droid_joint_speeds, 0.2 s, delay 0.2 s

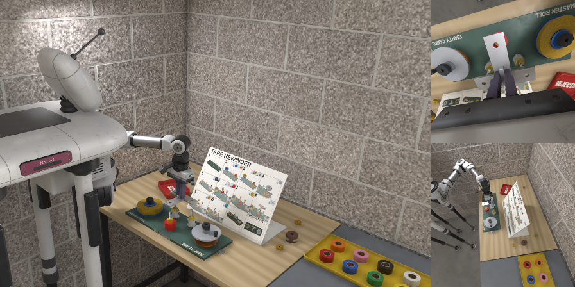R joints -63 97 82 126 80 92 116, 626 -4 150, 0 0 -100, -2 100 0, 9. Torso joints 643. Base. Camera -455 -1160 996, 69 62 -36, 68 -73 3

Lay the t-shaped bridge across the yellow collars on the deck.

[-0.01, -0.08, 0.18, 0.03, 0.17, -0.09, -0.01, 1.00, 0.000, 0.000, 0.000, 0.00]
